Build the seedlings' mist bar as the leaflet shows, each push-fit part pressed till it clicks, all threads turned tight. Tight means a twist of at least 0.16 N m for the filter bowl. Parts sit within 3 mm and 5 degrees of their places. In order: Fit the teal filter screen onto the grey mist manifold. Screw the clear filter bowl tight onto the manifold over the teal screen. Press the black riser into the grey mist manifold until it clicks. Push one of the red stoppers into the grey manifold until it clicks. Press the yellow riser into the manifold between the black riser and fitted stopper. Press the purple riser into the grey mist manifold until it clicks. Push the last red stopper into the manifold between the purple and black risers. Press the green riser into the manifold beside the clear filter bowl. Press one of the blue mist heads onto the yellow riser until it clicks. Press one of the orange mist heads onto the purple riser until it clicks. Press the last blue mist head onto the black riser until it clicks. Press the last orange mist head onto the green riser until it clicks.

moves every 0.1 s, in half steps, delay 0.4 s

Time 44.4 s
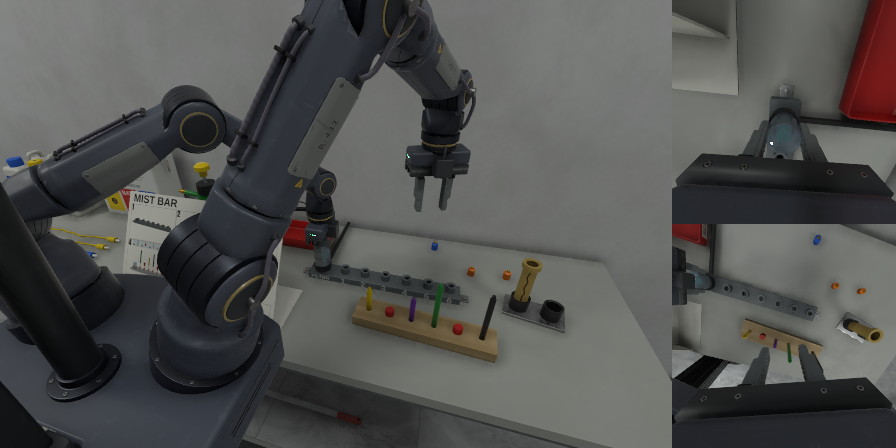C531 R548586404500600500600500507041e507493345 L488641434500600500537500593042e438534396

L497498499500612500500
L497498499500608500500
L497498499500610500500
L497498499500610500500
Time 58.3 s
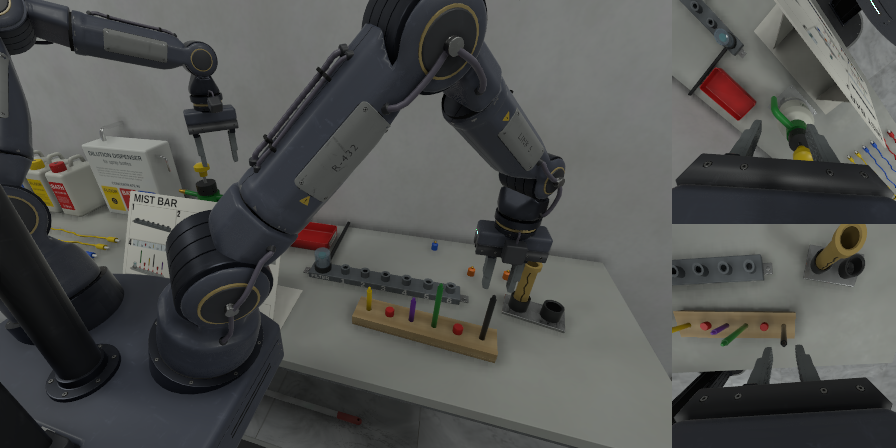C531 R575611370500600500596500473032e520503341 L427575448500600500409500459063e361494409

L423498516500460500500
L421500516500460500500
L424500518500460500500
L424498518500460500500
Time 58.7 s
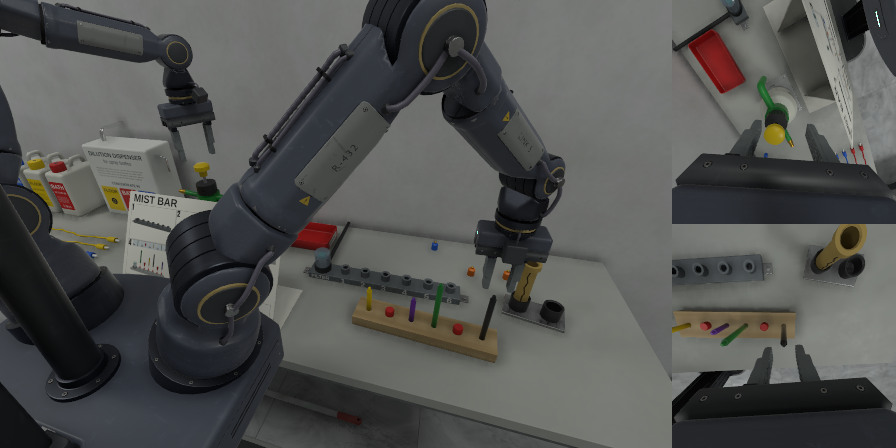C531 R575611370500600500596500473032e521503341 L411571452500600500428500431063e353491403

L423498516501460502500
L423500516500460500500
L423500516500460500500
L424500518500460500500
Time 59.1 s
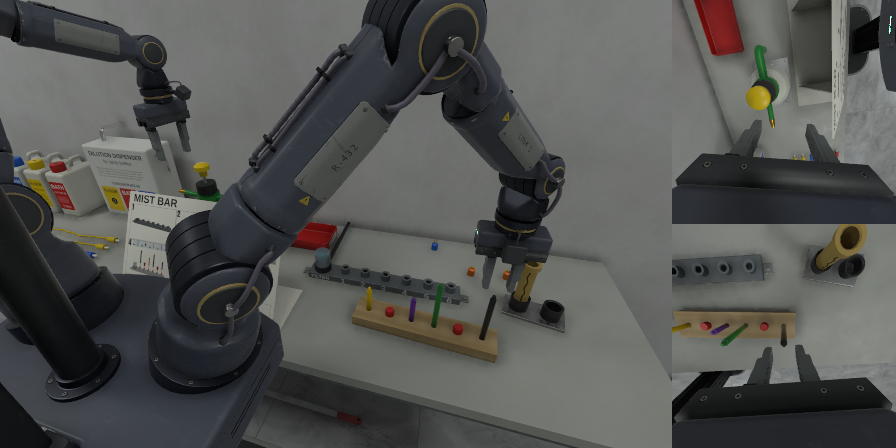C531 R575611370500600500596500473032e521503341 L395571456500600500451500413063e348489397

L424500518501458502500
L423500516500460500500
L423500516500460500500
L421500516500460500500
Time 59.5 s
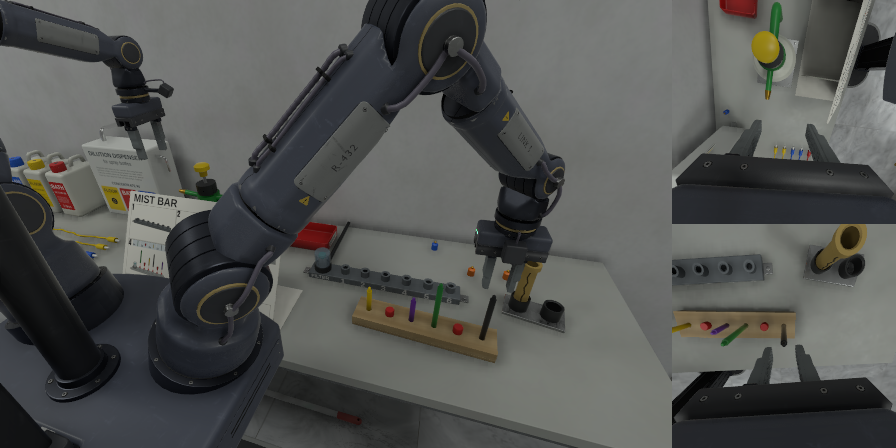C531 R575611370500600500596500473032e521503341 L381571459501600500475500403063e344489393

L426500517500460500500
L425500515500460500500
L427500514501462502500
L435500514501466502500
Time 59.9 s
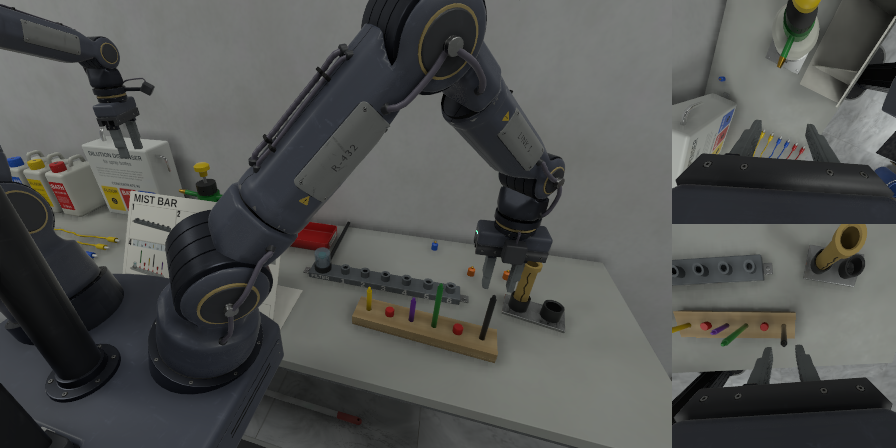C531 R575611370500600500596500473032e521503341 L363572464500600500509500400063e342489392

L445500511500470500500
L458500507500478500500
L470498505500486500500
L486498502500492500500
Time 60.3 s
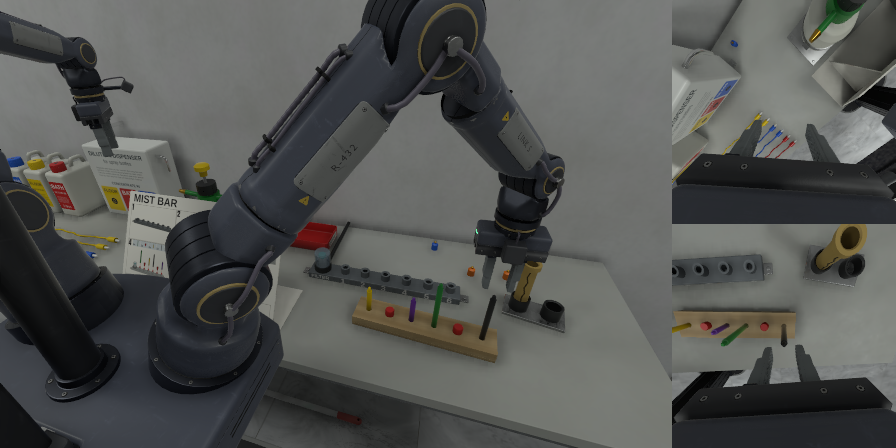C531 R574611370500600500596500473032e521503341 L347572467500600500537500407063e340490393

hold
hold
hold
hold
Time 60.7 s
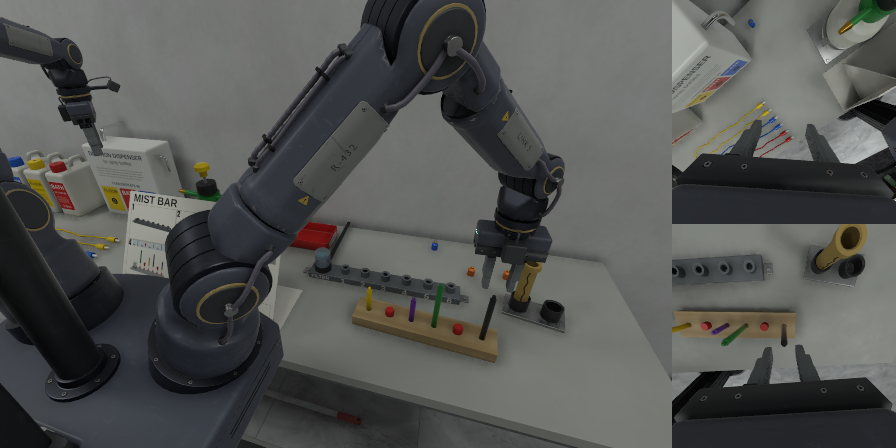C531 R574611370500600500596500473032e521503341 L338572469500600500552499415063e339491394

hold
L499500498
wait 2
R499514498
R499534498 L499500496
R499556498
R499564498
